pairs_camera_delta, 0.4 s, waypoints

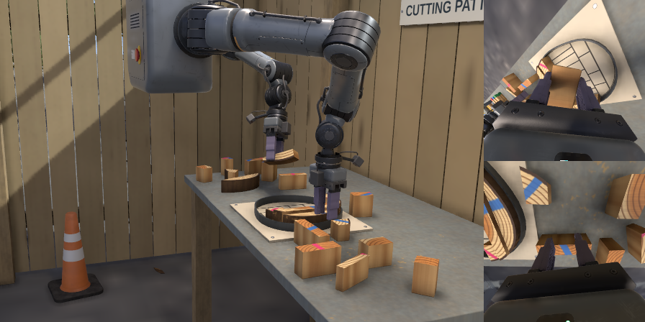R 220 134 1353, -1 98 21, 51 19 -84, 40. L 103 -9 1637, -7 98 -20, 44 21 87, 48. Base. Camera 520, 1 -98 -21

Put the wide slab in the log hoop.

L: position x=+58 y=-2 z=+1 rotation rx=-15.0 ry=-22.4 rz=+8.1 grip=-8
